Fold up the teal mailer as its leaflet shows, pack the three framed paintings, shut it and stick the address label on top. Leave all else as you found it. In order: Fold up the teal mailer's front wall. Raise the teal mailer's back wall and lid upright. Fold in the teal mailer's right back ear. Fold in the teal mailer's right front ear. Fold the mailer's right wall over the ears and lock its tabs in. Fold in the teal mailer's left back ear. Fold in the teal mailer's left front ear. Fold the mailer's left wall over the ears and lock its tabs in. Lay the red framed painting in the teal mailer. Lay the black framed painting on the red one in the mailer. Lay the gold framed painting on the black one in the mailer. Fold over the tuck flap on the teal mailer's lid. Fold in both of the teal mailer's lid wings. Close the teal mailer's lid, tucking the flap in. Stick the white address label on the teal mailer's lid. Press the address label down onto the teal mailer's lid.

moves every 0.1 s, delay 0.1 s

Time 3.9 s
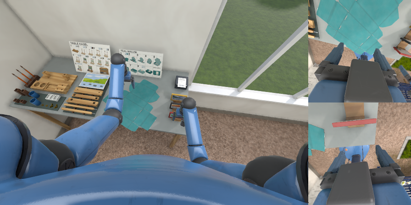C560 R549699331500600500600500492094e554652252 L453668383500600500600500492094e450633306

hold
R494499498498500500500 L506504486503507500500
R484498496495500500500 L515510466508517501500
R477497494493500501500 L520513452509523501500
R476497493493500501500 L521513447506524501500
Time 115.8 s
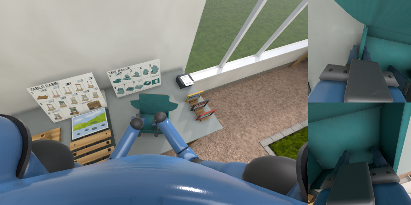C560 R511720326501599511600500492068e550652251 L472715341494586551599510496018e442651240

L496512500
L497513499
L497513500499500500503
L497510501501499500500
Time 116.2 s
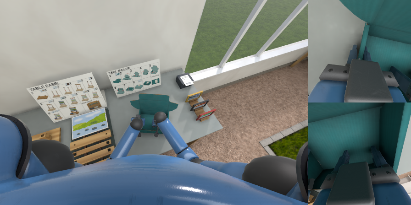C560 R510720326501599511600500492068e550652252 L472718341495586551600508496019e442651240

L496509502503499501500
L495509503504499502500
L496509503505498502500
L496511502504498502500
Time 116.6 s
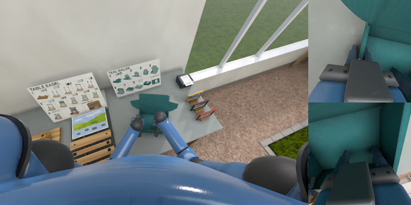C559 R511720327501599511600500492068e550652252 L471718342493584554599510497023e442651240

L495513501
L496514501
L496515501
hold
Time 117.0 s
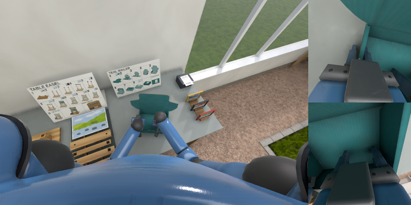C559 R511720327501599511600500492068e550652252 L471718342493583555599510497023e442651241

hold
hold
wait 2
R501480499 L497507501502500500510
R502454499499499500471 L499500501501501498500
